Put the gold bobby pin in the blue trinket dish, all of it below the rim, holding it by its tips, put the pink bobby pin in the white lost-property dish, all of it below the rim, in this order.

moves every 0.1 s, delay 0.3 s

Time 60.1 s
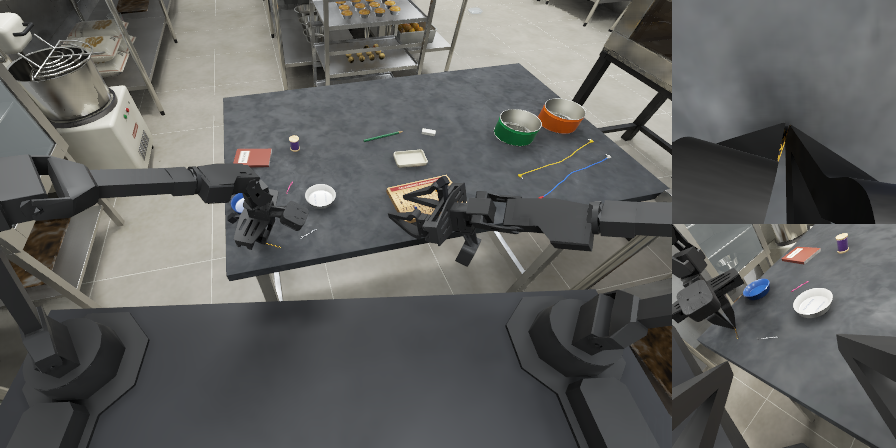C552 R531622355422541547556513582066 L460659359503600503524496597003

L495462526504514497500
L492459537505518497500
L487466541504522498500
L485474541503523499500
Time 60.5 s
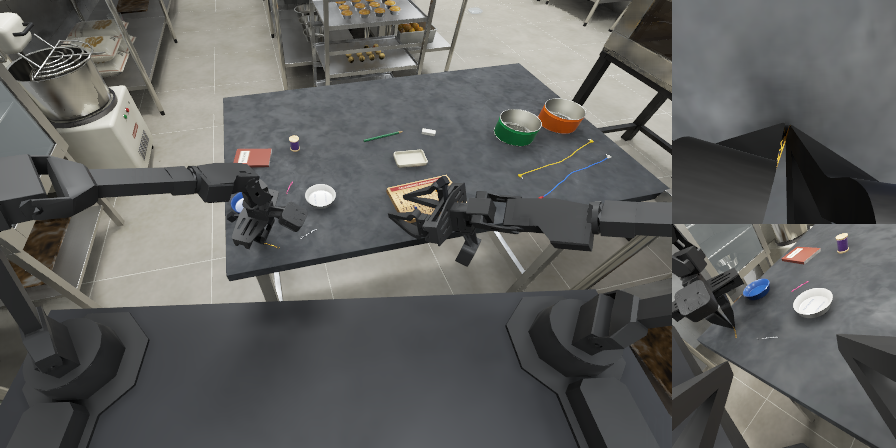C552 R531622355422541547556513582066 L459657361502600503532497595003

L484479540502524500500
L484483540502524500500
L484485541502524500500
L484485542503524499500
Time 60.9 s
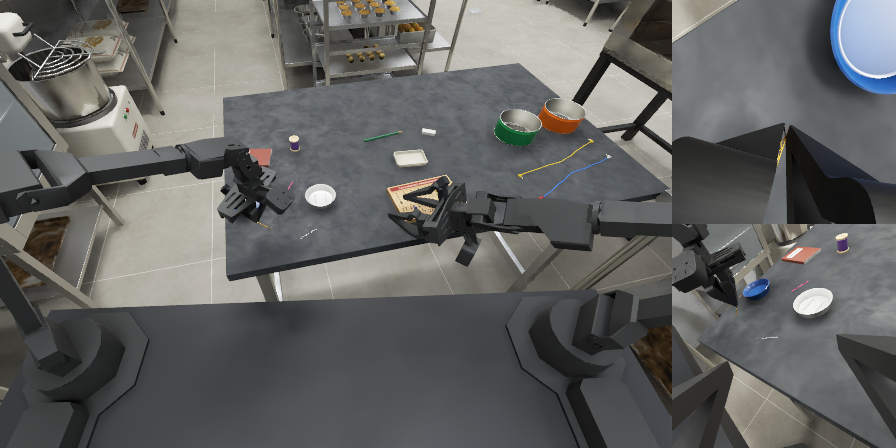C552 R531622355422541547556513582066 L454650372503600504556495583003

L484487541503522499500
L485488538503520499500
L487493535503515499500
L489497532504511499500
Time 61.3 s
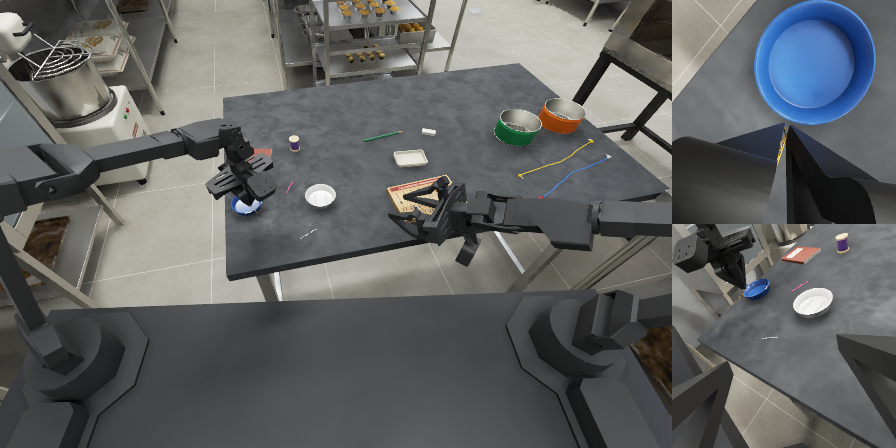C552 R531622355422541547556513582066 L448648383502600503577496564003

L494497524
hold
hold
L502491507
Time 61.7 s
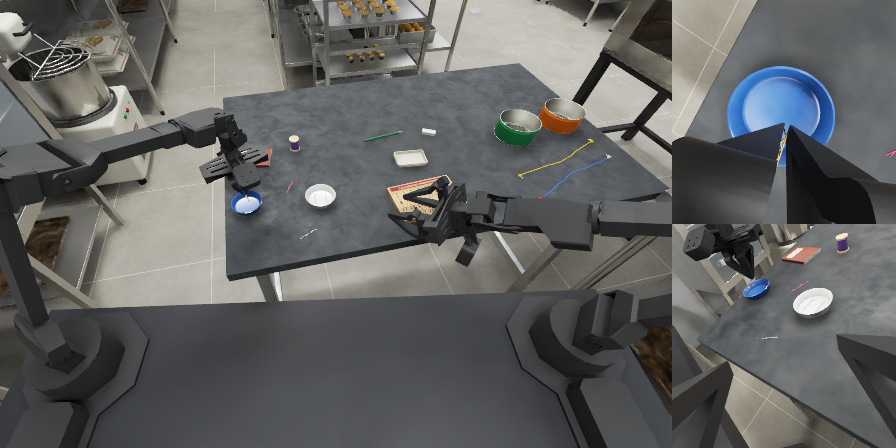C552 R531622355422541547556513582066 L444649392502600504585496552003

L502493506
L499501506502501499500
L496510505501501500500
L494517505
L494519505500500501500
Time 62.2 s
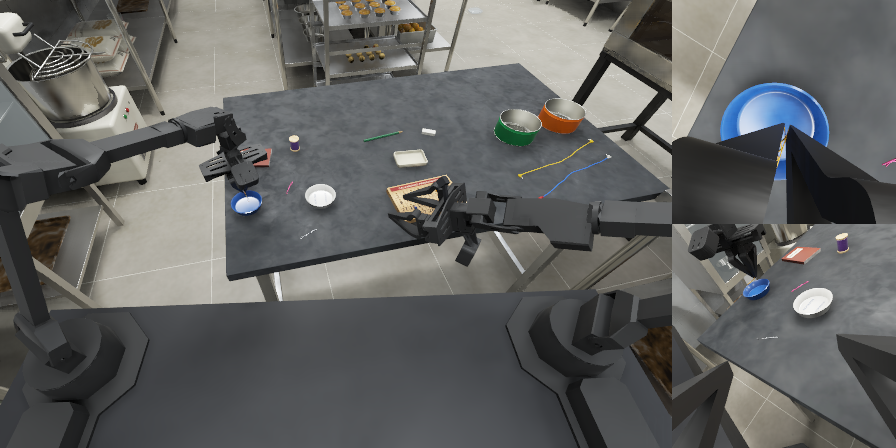C552 R531622355422541547556513582066 L443650393503600505586495552003

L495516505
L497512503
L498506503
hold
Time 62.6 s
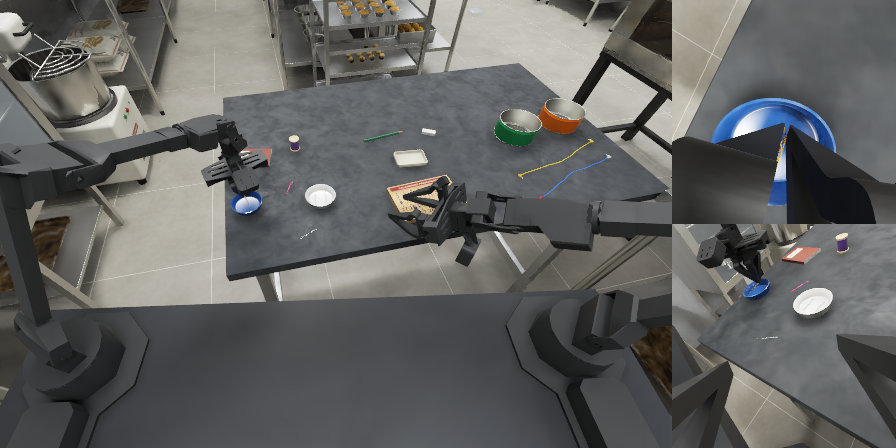C552 R531622355422541547556513582066 L442656394502600504586497551003

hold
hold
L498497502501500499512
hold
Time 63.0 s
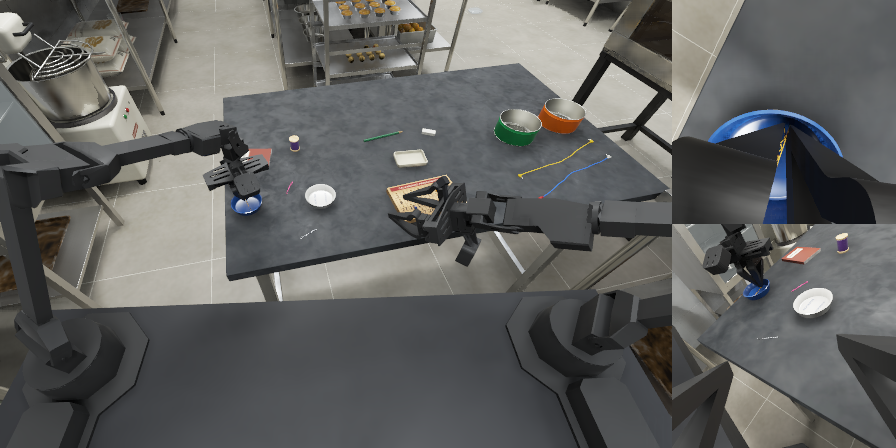C552 R531622355422541547556513582066 L442659394501600504586497551003

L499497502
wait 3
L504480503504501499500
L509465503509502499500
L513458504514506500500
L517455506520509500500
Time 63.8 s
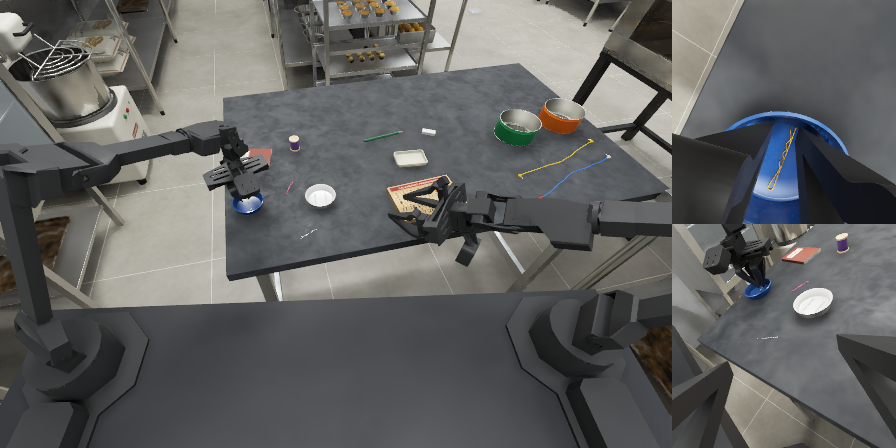C552 R531622355422541547556513582066 L442659394502600504586497551015

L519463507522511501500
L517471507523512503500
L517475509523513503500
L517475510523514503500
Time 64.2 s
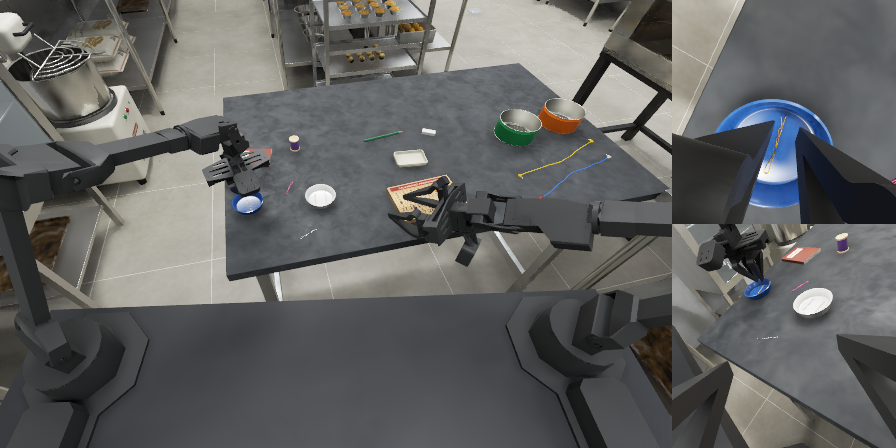C552 R531622355422541547556513582066 L445652395500599515589493545015

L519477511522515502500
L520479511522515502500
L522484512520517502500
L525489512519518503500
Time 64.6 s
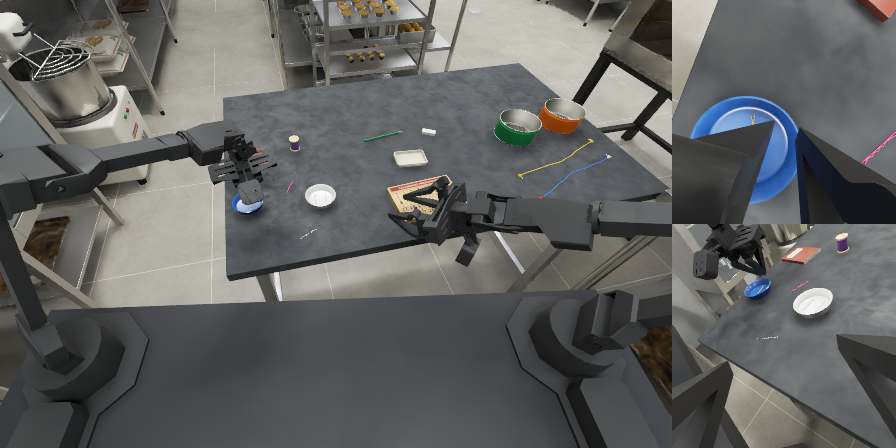C552 R531622355422541547556513582066 L449648397499593536595490531015

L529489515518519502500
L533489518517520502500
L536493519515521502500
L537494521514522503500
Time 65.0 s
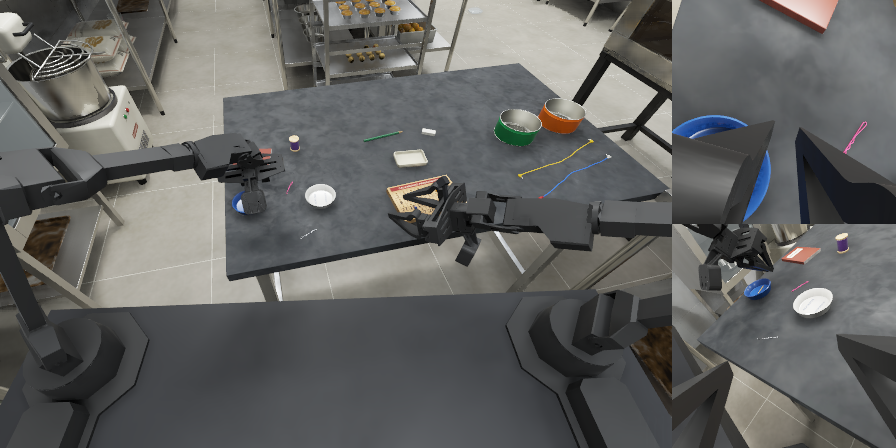C552 R531622355422541547556513582066 L455647401503585553599489512015

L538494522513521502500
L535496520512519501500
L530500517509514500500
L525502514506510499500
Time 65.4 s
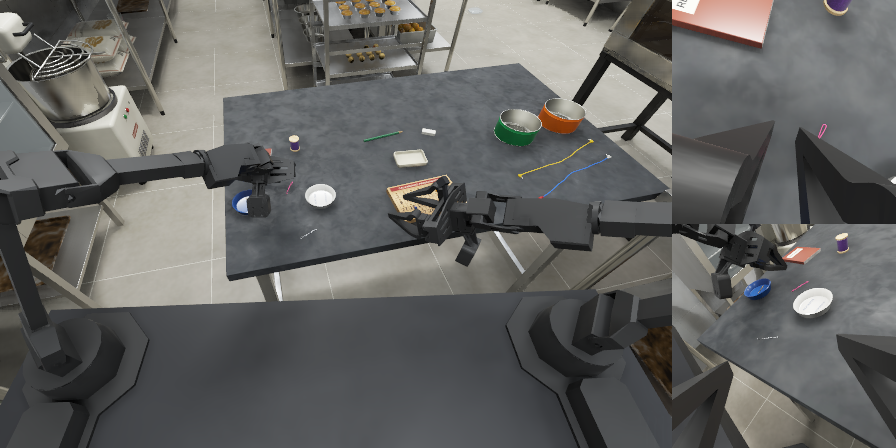C552 R531622355422541547556513582066 L464648406512577563599493489015

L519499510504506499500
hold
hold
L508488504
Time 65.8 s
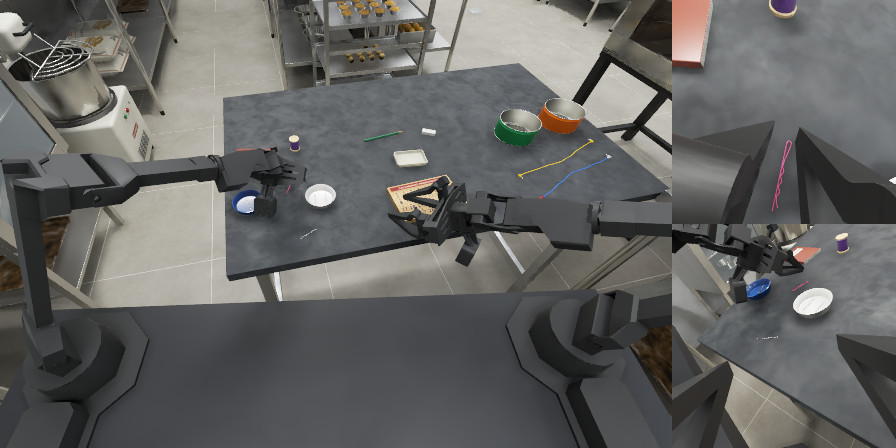C552 R531622355422541547556513582066 L472652410520573565597497475015

L508489503503502498505
L507497500502501498500
L506506497501501498500
L505512495
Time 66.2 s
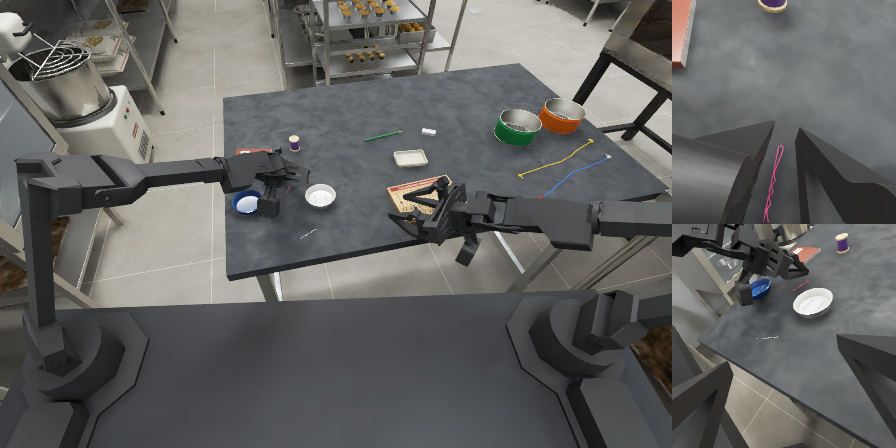C552 R531622355422541547556513582066 L473653411520573565596497474018

L504514495
L505510497
L505505498
hold
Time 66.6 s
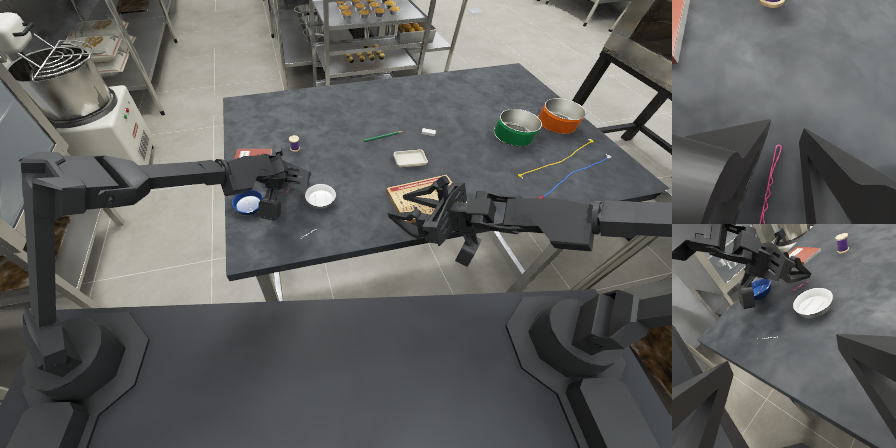C552 R531622355422541547556513582066 L473657410521573565596496474020

hold
hold
L503486501501500499500
L503474504502500498500
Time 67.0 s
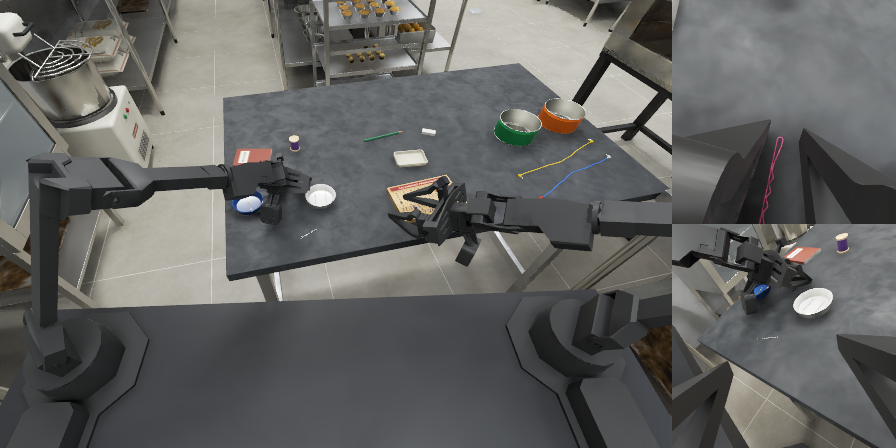C552 R531622355422541547556513582066 L474658410521572566596496473020

L502475503
L501480502
L501489502502500497500
L500497500502500498500
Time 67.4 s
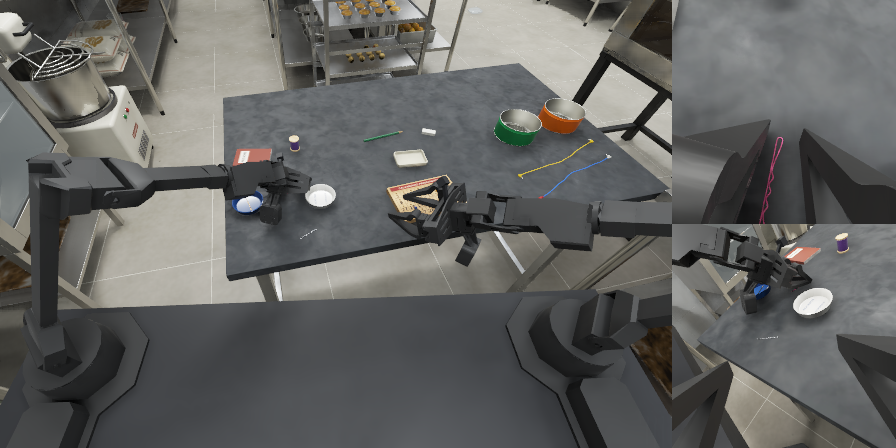C552 R531622355422541547556513582066 L473658410520573565596497473020

L499499500
L499499500501500499500
hold
hold
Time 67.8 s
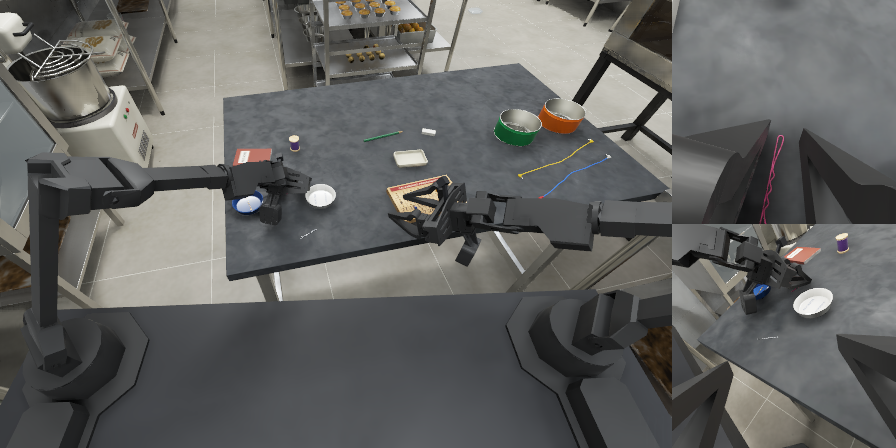C552 R531622355422541547556513582066 L473658410521572566596496473020

L499498500500500500486
hold
hold
L497498502500499500497
hold
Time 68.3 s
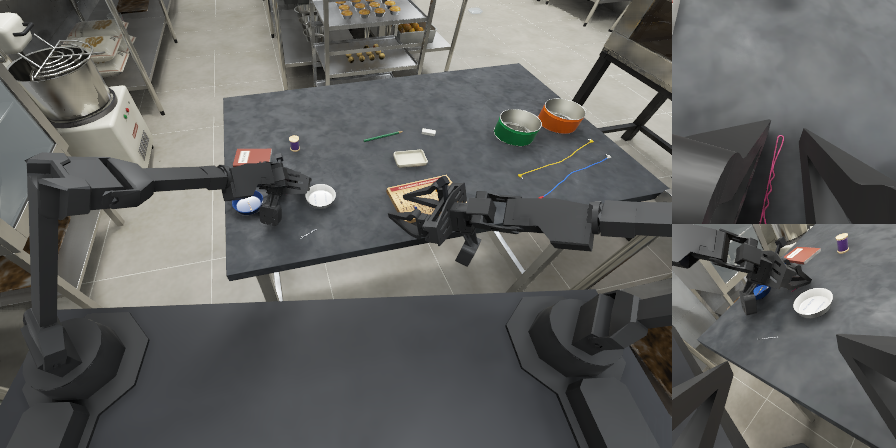C552 R531622355422541547556513582066 L474658409522572566596496473004

hold
L497498502500499500508
hold
hold
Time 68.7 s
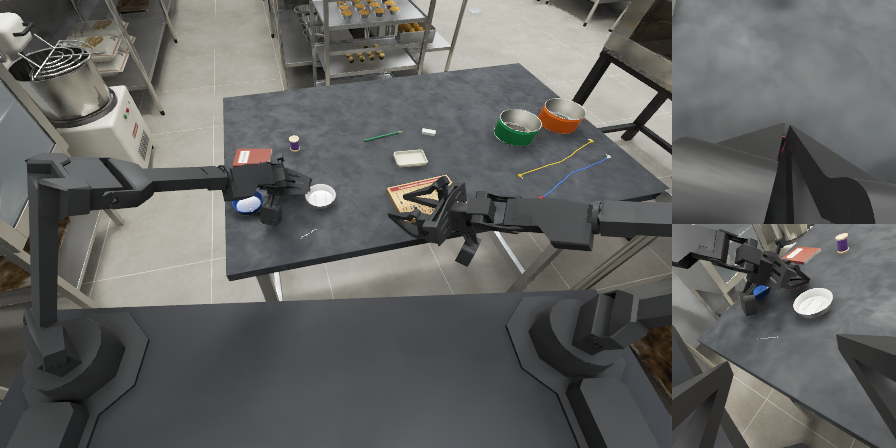C552 R531622355422541547556513582066 L474658409522572566596496473003

hold
L497498502500499500507
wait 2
L504477500503500498500
L512458498505500496500
L523447493
L535440487
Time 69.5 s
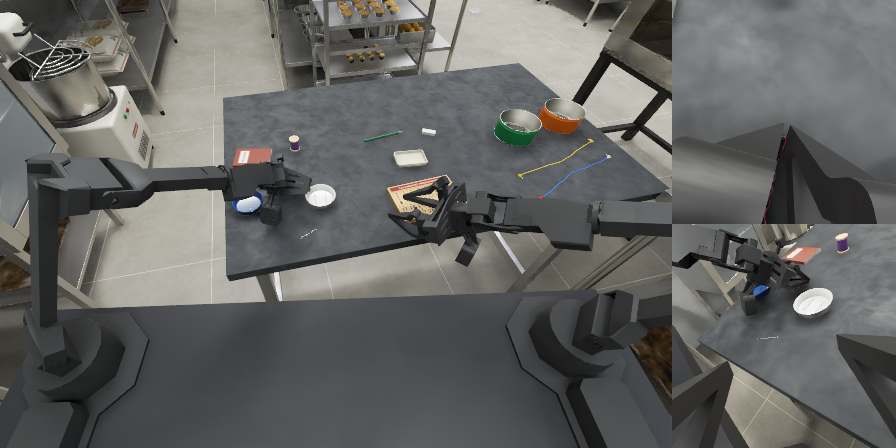C552 R531622355422541547556513582066 L474658409522572566596496473003

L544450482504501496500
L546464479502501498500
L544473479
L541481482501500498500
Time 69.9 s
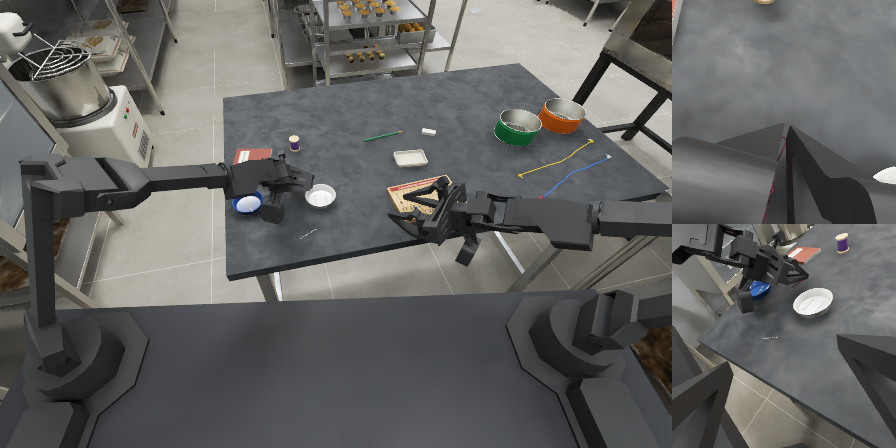C552 R531622355422541547556513582066 L478651407521572567596496474003

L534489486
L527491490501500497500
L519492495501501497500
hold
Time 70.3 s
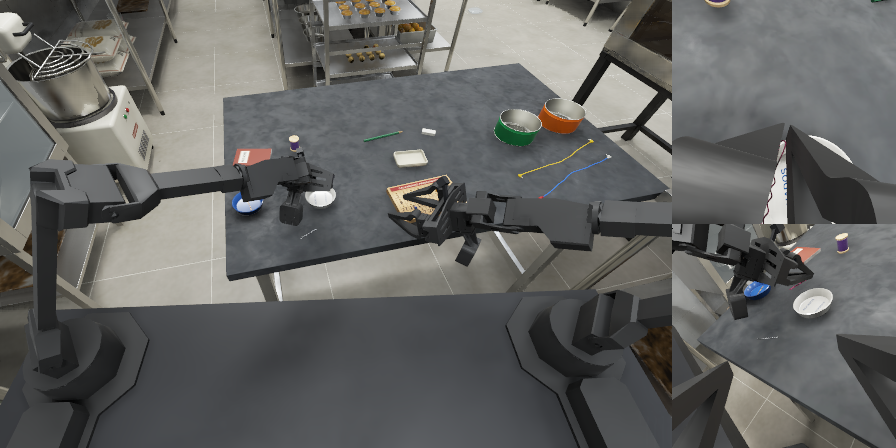C552 R531622355422541547556513582066 L490647400521572566596497473003

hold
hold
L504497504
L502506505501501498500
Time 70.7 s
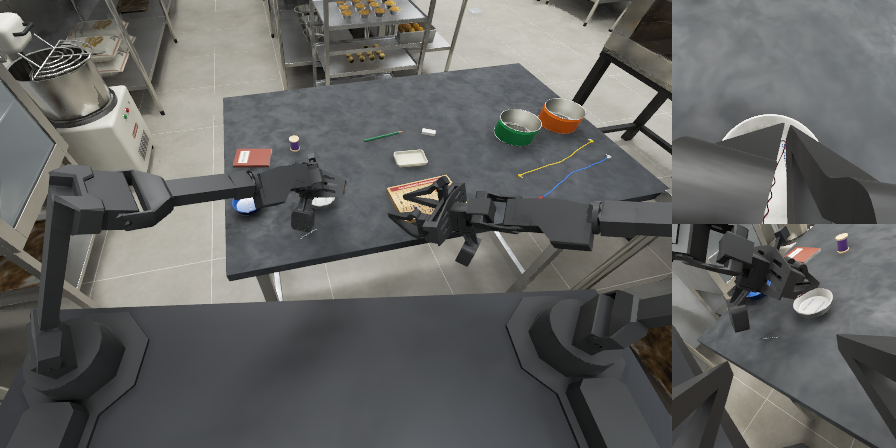C552 R531622355422541547556513582066 L495648397522572566596496473003

L501514506
L498517506
L497514506
L498509505
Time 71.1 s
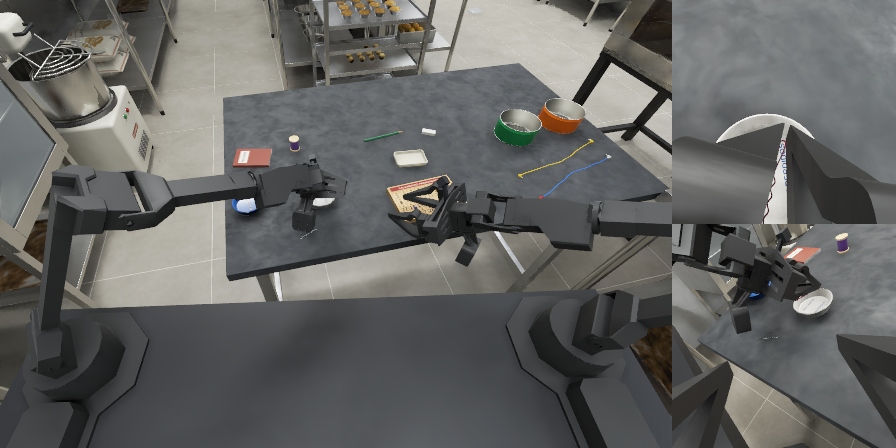C552 R531622355422541547556513582066 L496650397523572566596495472003

L499503504
hold
hold
hold
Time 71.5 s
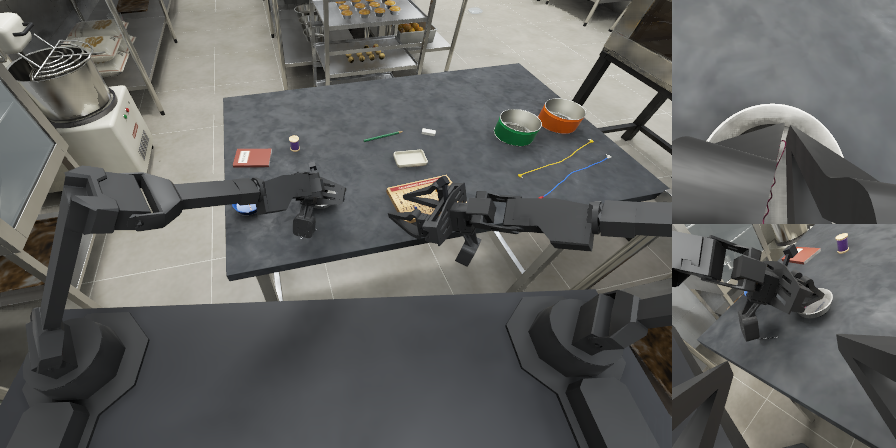C552 R531622355422541547556513582066 L495656398523572565596495472003

L500494503501499499515
hold
hold
hold
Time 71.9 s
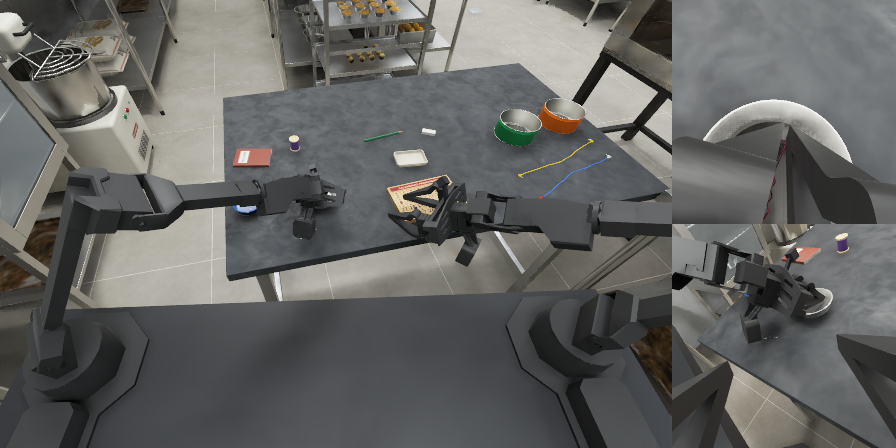C552 R531622355422541547556513582066 L495657398523572565596495472009

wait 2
L500474500503500497500
L499453496505501496500
L493432490507501495500
L487416485509501494500
L482420479509501495500
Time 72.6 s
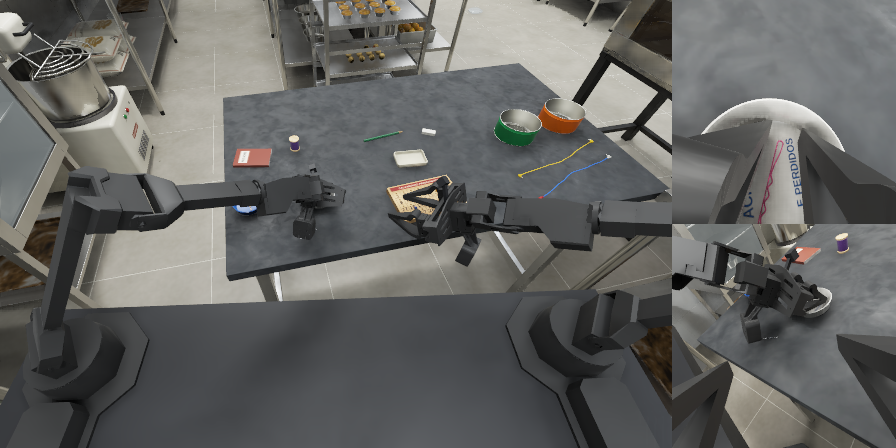C552 R531622355422541547556513582066 L494656398522572566596496472018

L478435476508500496500
L483454480
hold
hold
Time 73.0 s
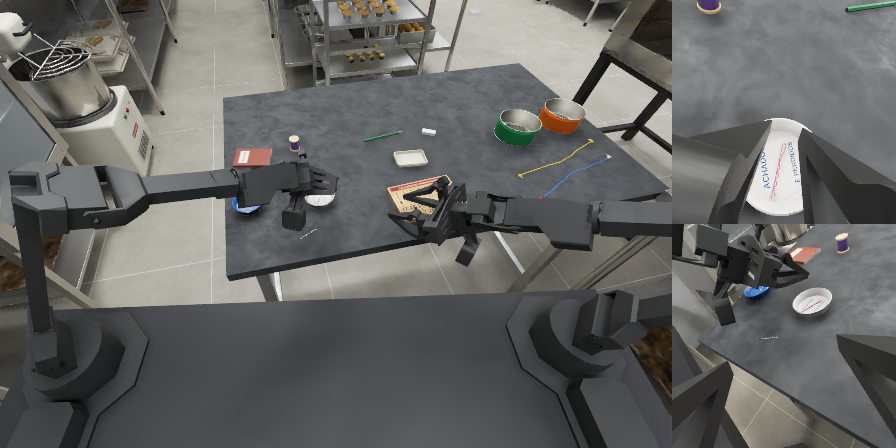C552 R531622355422541547556513582066 L489638393524567570596495472018

L499481498503501497500
hold
hold
hold
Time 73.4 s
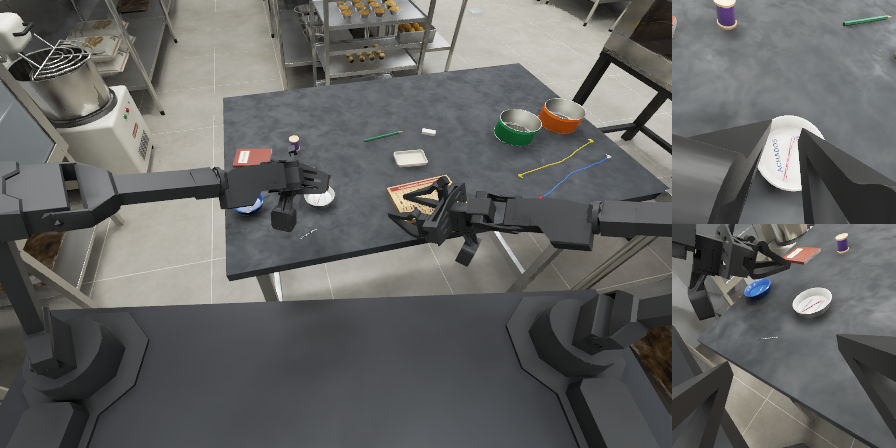C552 R531622355422541547556513582066 L486635390524566571596495472018

hold
hold
hold
hold
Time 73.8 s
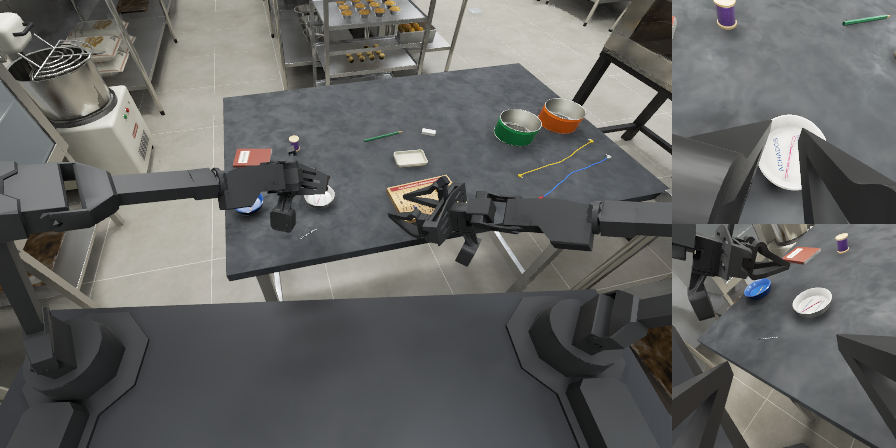C552 R531622355422541547556513582066 L486635390524566571596495471018

hold
hold
hold
hold
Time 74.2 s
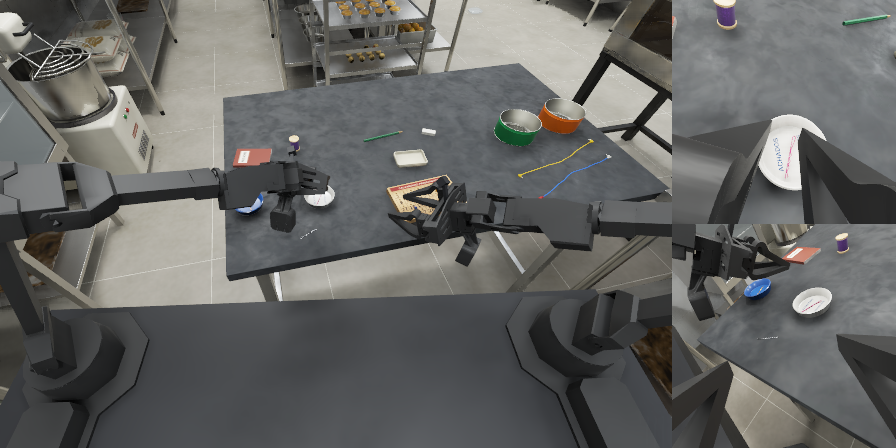C552 R531622355422541547556513582066 L486635390524566571596495471018

hold
hold
hold
hold
hold
hold
hold
hold
hold
hold
hold
hold
hold
hold
hold
hold
hold
hold
hold
hold
hold
hold
hold
hold
hold
hold
hold
hold
hold
hold
hold
hold
hold
hold
hold
hold
hold
hold
hold
hold
hold
hold
hold
hold
hold
hold
hold
hold
hold
hold
hold
hold
hold
L502481500
hold
hold
hold
hold
hold
hold
hold
hold
hold
hold
hold
hold
hold
hold
hold
hold
hold
hold
hold
hold
hold
hold
L502481500
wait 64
done
